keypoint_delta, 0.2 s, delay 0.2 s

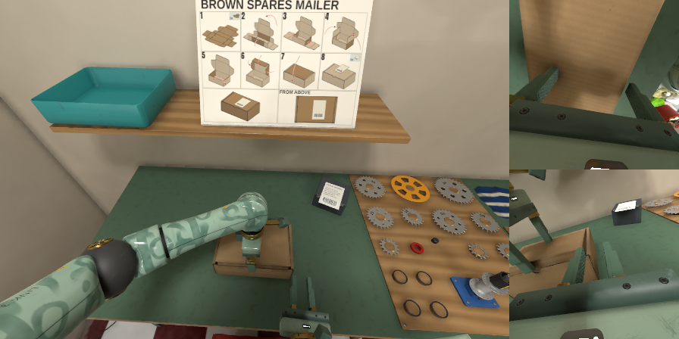R 127 626 188, 10 9 99, 99 4 -10, 30. L -4 637 285, 2 100 1, -7 1 -100, 110. Base. Head -6 45. Camera 736, 0 71 70, 100 0 0

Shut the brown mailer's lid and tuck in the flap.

R500500500500500500500500500 L500513503499496490499506490 B500500500
